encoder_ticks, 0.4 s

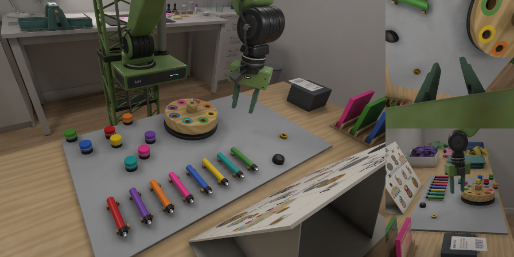R joints -3 32 110 0 38 -116, 782 38 93, -1 0 -100, -87 -49 1, 43. Torso joints 575. Base. Camera 1202 -453 442, -66 48 -57, 55 83 6
2014,2417,3302,2049,2479,724,43,575,0,0,2048

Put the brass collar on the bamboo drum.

1960,2479,3207,2048,2505,773,43,575,0,0,2048
